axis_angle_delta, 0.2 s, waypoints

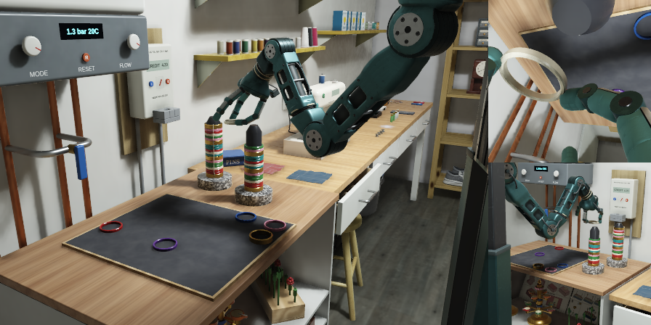R 518 -255 257, 40 16 -90, -42 91 -3, 87, tips 0 -71 152, 0 0 145, -73 42 153. Base. Camera 224 960 523, 21 -93 -30, -98 -22 0

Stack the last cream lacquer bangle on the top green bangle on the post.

position: -4.5 -1.8 0.9; rotation: 0.00 0.00 -1.00 4.5; gripper: 7.2; thumb: 0.0 1.6 0.2; index: -0.7 -0.5 -0.6; middle: 0.0 0.0 0.0
base: 0.0 0.0 0.0
